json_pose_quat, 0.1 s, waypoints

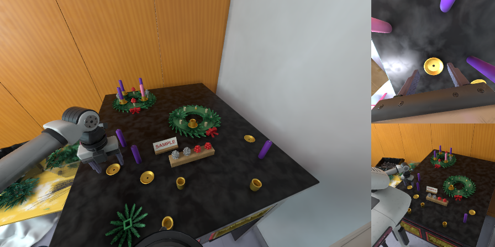R 619 161 36, 0 0 -100, 14 -99 0, 69. Base. Head -18 38. Camera 252 -27 472, 75 -25 -62, -31 -95 0
{"arm": {"position": [0.619, 0.161, 0.036], "rotation": [0.002, -0.998, -0.068, -0.001], "gripper": 0.069}, "base": [0.000, 0.000, 0.000], "head": [-0.318, 0.665]}

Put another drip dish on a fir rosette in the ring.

{"arm": {"position": [0.619, 0.161, 0.017], "rotation": [0.000, -0.998, -0.068, 0.000]}, "head": [-0.308, 0.663]}
